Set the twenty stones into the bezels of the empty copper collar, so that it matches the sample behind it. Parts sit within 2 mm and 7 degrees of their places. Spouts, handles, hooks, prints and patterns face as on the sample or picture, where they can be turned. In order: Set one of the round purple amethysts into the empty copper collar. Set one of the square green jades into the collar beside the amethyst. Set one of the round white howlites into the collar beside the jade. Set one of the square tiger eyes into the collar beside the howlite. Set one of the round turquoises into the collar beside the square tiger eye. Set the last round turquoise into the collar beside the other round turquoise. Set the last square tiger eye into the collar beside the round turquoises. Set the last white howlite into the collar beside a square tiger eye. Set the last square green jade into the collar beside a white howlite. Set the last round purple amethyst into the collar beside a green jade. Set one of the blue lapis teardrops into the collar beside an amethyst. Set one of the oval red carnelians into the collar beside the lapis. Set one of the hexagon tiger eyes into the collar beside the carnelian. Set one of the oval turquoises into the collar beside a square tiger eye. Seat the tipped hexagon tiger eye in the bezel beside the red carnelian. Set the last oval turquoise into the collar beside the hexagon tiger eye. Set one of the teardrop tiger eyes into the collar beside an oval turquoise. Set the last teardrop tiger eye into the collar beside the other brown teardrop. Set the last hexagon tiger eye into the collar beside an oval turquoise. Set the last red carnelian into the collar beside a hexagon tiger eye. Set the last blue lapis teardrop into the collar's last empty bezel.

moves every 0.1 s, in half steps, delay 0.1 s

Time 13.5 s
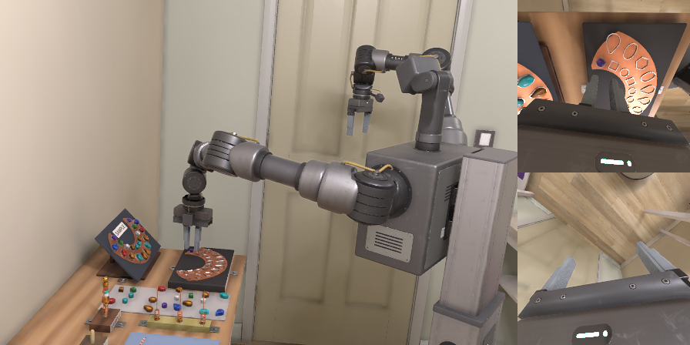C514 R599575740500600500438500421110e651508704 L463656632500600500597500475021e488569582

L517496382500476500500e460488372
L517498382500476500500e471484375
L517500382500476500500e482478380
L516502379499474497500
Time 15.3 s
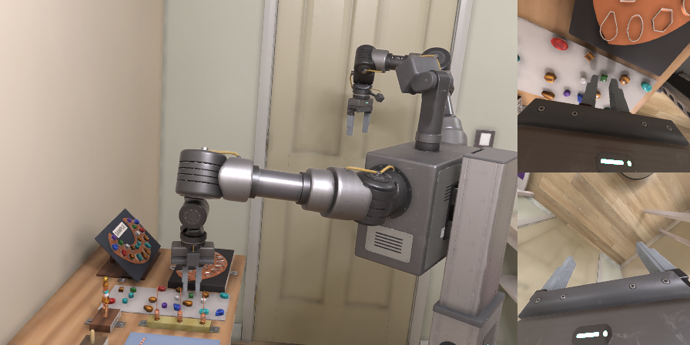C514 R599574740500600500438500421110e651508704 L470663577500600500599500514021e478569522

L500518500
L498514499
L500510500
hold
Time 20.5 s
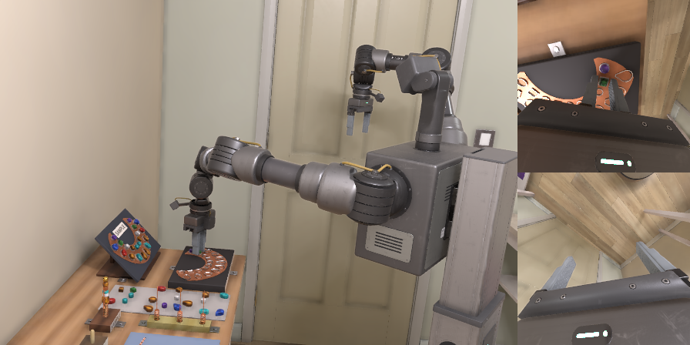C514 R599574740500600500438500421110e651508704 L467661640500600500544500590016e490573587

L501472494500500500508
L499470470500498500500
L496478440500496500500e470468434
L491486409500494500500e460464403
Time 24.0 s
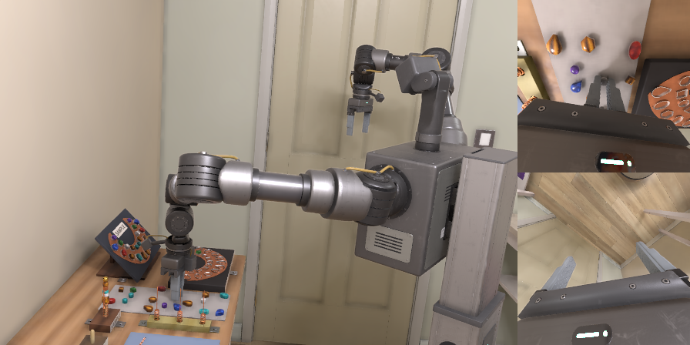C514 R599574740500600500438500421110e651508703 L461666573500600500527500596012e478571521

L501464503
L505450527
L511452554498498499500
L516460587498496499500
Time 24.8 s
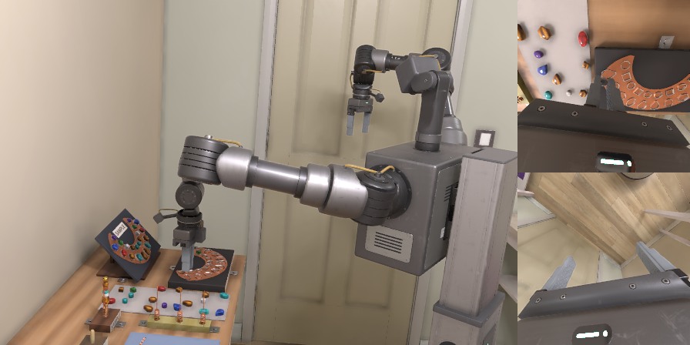C514 R599575740500600500438500421110e651508703 L465655597500600499524500597012e478565539

L522500615502496501500e516498614
L522502615500496500500
L522504615500496500500
L518506604
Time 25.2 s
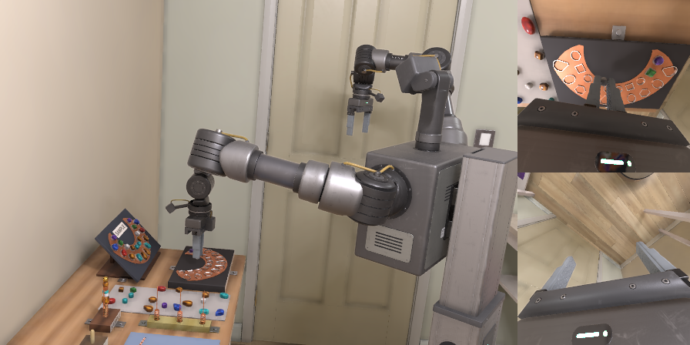C514 R599574740500600500438500421110e651508704 L469655620500600499522501598012e480565561

L516508587502496501500
L511510561
L506512534
L502514514
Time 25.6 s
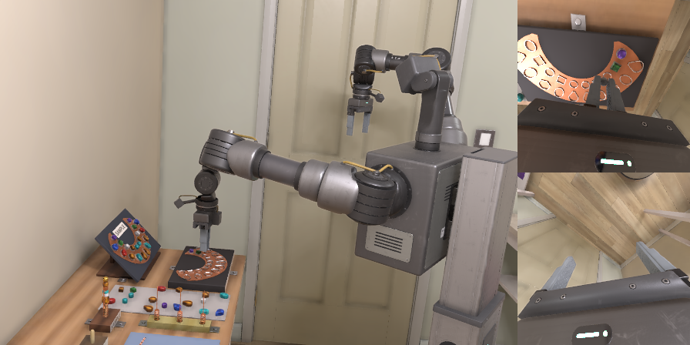C514 R599575740500600500438500421110e651508704 L472657636500600500519500598012e486567579

L500512504
L498508499
hold
L501502498
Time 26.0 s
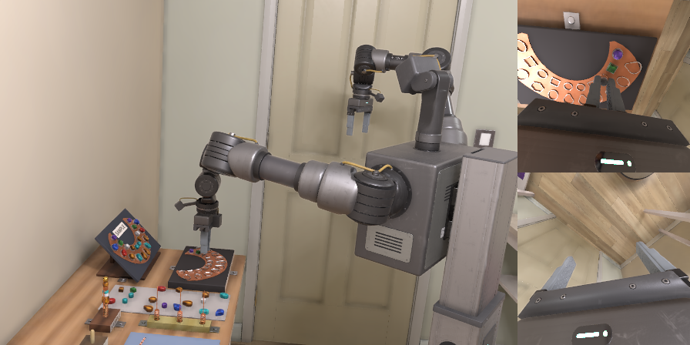C514 R599574740500600500438500421110e651508704 L472659637500600500519500598012e487569581

hold
L500500500
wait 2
L500502500
L501506498
L499510497
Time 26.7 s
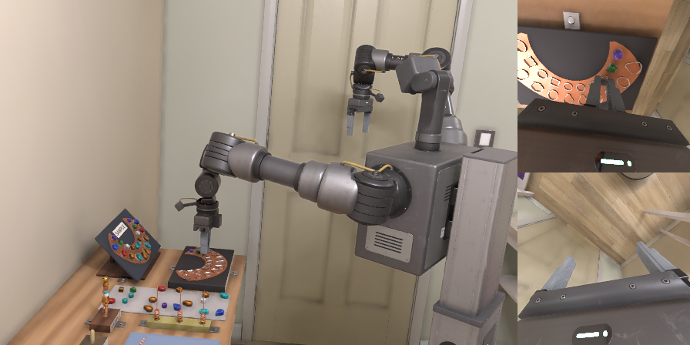C514 R599574740500600500438500421110e651508704 L472659637500600500519500598012e487569581

L499510497
L500510500
L500510500
hold
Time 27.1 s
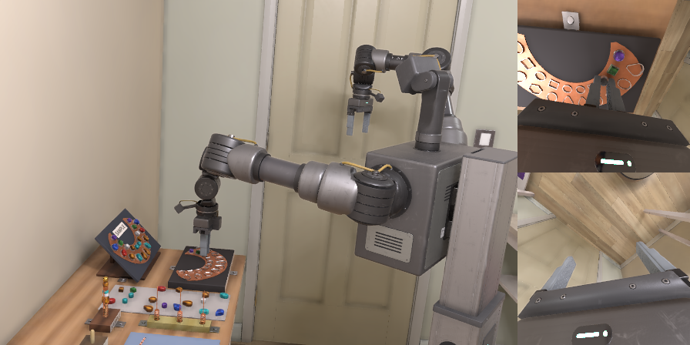C514 R599574740500600500438500421110e651508704 L472661636500600500519500598012e487571581

hold
hold
L500504500500500500510
L500504500500500500504
L500500500
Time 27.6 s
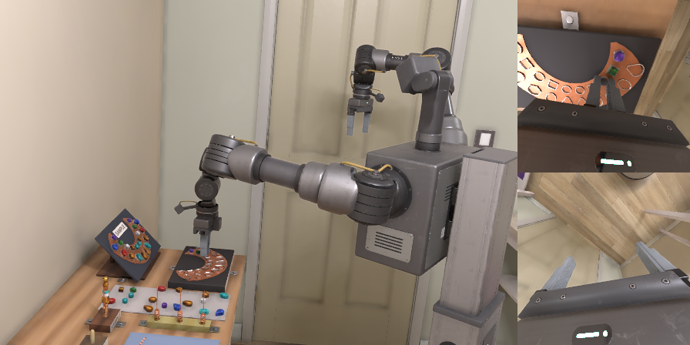C514 R599574740500600500438500421110e651508704 L472661637500600500519500598012e487571581

L500488500
L497470496500498500500
L484460479500482500506e494468480
L465460457500460500500e488466465
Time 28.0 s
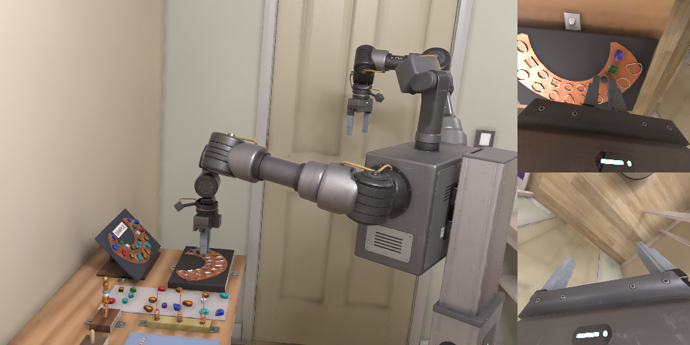C514 R599574740500600500438500421110e651508704 L472658636500600500518500598016e487569580

L443468435500438500500e480472444
L430480420500426500497e476488435
L423490412500420500500e478494436
L421494411500418500500e480498439
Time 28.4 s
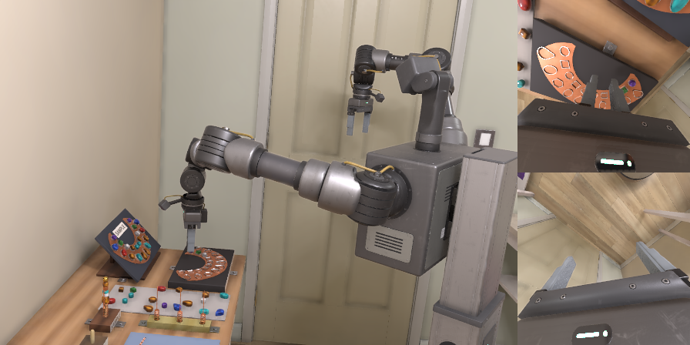C514 R599574740500600500438500421110e651508703 L460652623500600500475500597022e483564571

L423498412500418500500e483506443
L424498410500418500500
L424500410500418500500
L424502410500418500500e491508467
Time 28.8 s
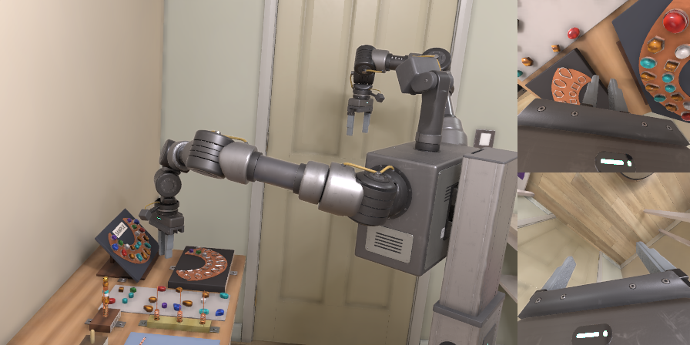C514 R599574740500600500438500421110e651508703 L445652605500600500427500568019e480565559

L425508413498418499500e495508478
L425512415497420501500
L433522423499428502500
L443534435499438502500
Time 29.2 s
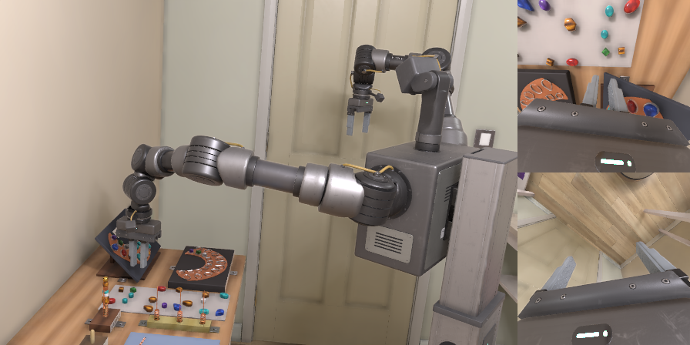C514 R599574740500600500438500421110e651508703 L430654588500600500402501518019e478568553

L460542454500458500500
L475542473499476502500
L490528489499490502500
hold
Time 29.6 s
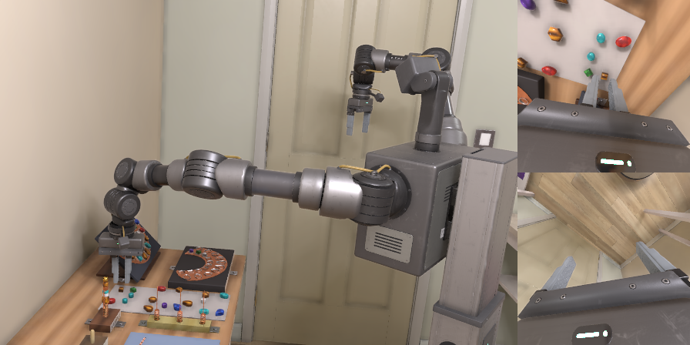C514 R599574740500600500438500421110e651508703 L422662579500600500400500492019e478577556

L500500500
L500500500500500500500
hold
hold
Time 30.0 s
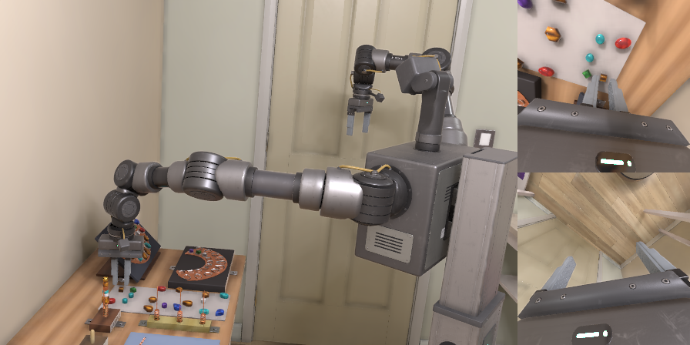C514 R599574740500600500438500421110e651508703 L422662579500600500400500491019e478578556

hold
L502508501
L502518501
L500520500
L498516499
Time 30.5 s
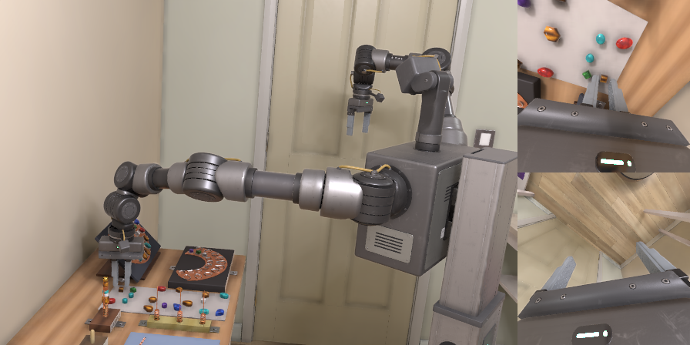C514 R599574740500600500438500421110e651508703 L423664579500600500400500491019e478579556

hold
L500506500
hold
L502502501500500500481
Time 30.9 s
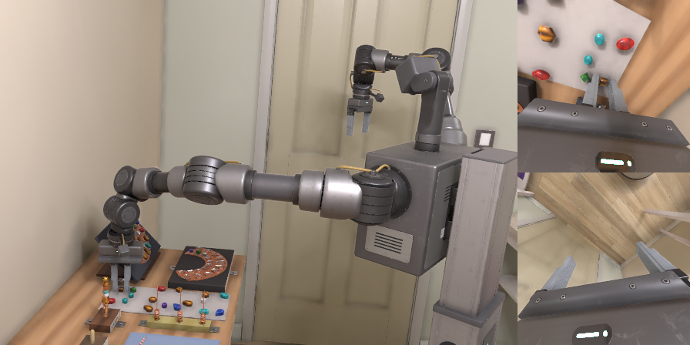C514 R599574740500600500438500421110e651508703 L422666579500600500400500491019e478581557

hold
hold
hold
hold
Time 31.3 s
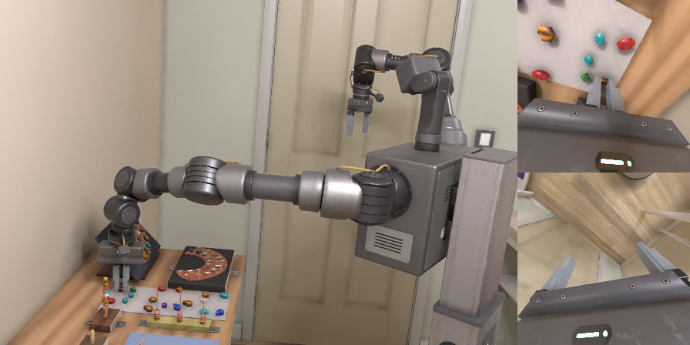C514 R599574740500600500438500421110e651508703 L422666579500600500400500491011e478581557

hold
L501482498
L504464502
L518452518500496500500
L539450539500492500500
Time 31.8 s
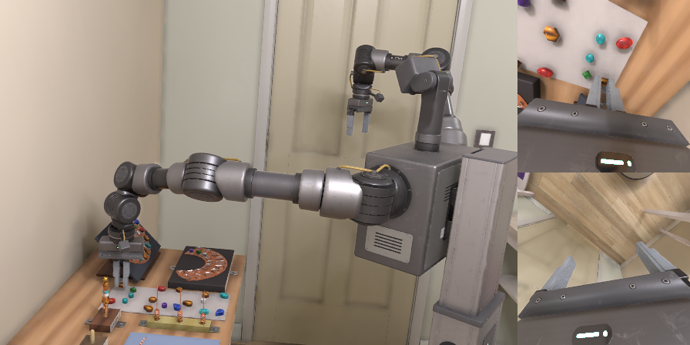C514 R599574740500600500438500421110e651508703 L423662580500600500400500491011e478579555

L562458561500488500500e499452470
L575472574500486500500e502456487
L582486578501484498500e504464502
L583494580501484498500e504482515
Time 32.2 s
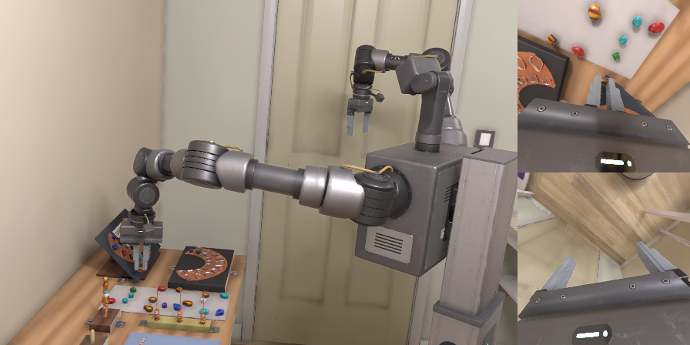C514 R599574740500600500438500421110e650508703 L435655592499600500402499482011e478570551

L583498580501484498500e507482528
L583500580501484498500e508488535
L583500580501484498500e510494545
L583500580500484500500e512494553
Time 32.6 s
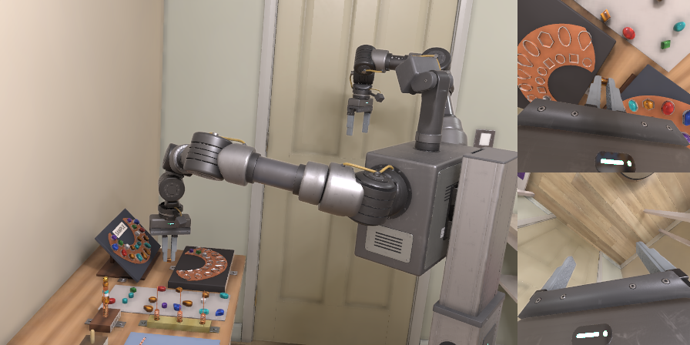C514 R599574740500600500438500421110e651508704 L452654608500600500404500471011e479566556

L583502582500484500500e516492559
L582502579500484500500e518494560
L574508571501486498500e518502555
L563510559501488498500e516510550
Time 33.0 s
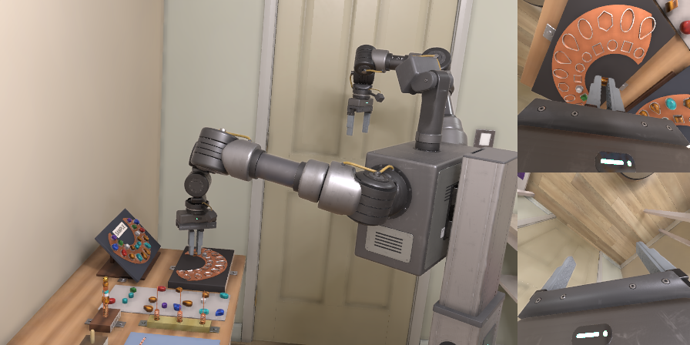C514 R599574740500600500438500421110e651508704 L468655624499600500408499461011e482565567

L543512541
L524512525500496500500
L510512511
L503512504
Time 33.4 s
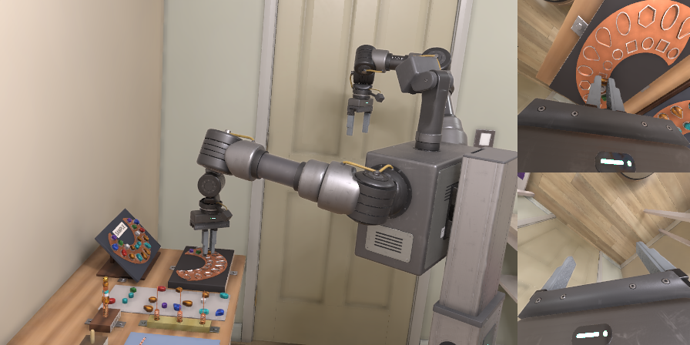C514 R599574740500600500438500421110e651508704 L476657631500600500410500457011e484567574

L500508500
L499504497
L501502498
hold
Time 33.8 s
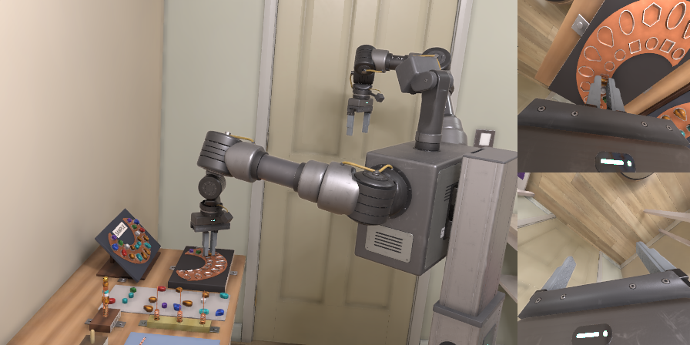C514 R599574740500600500438500421110e651508704 L476659631500600500410500457011e485568575

L500500500
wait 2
L500502500
L500506500
L500510500
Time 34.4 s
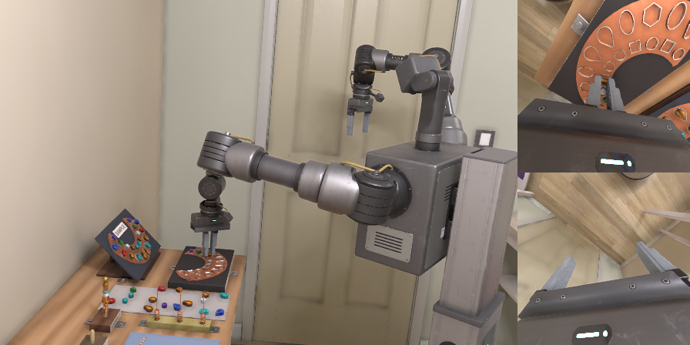C514 R599574740500600500438500421110e651508704 L476659632500600500410500457011e485568575

L500510500
L500510500
L500508500
hold
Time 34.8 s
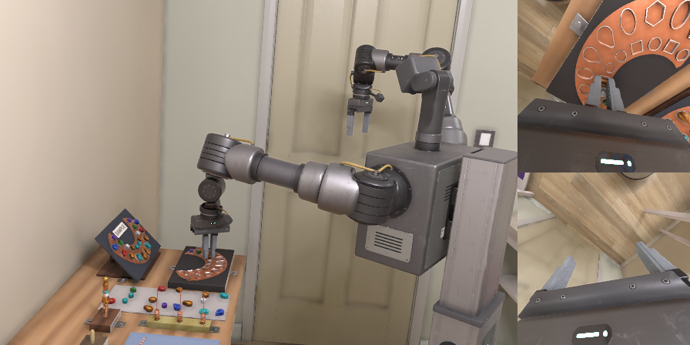C514 R599574740500600500438500421110e651508704 L476661632500600500410500457011e485569575

hold
L501502498500500500510
L501502498500500500504
L500494500
L500478500
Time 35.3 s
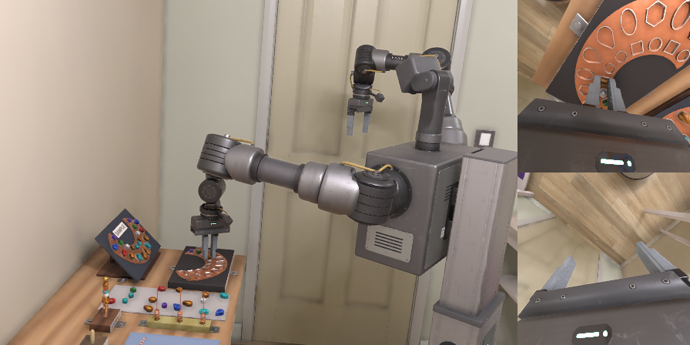C514 R599574740500600500438500421110e651508704 L476661631500600500410500457015e484570575

L490470489500500500508
L475472468
L457482442
L443490421
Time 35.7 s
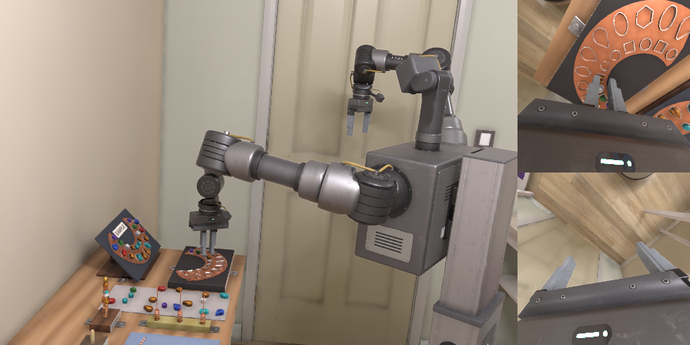C514 R600575740500600500438500421110e651508704 L474657629500600500410500457022e484567573

L433496410500502500500e479488423
L429498408e484488428
L431498409500502500500
L431498409500502500500
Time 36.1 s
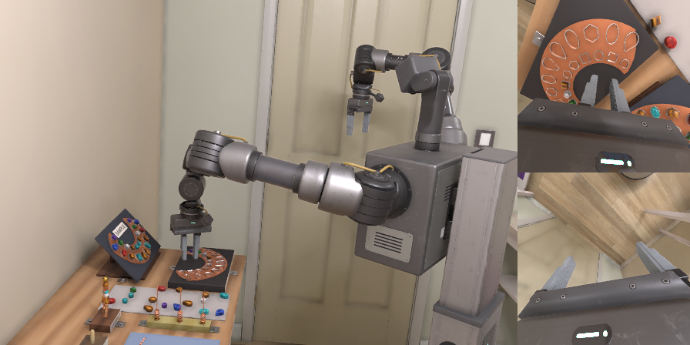C514 R599574740500600500438500421110e651508704 L461656613500600500409500457023e480565558

L431498409
L432500407
L430502406
L432506407500502500500e498502459
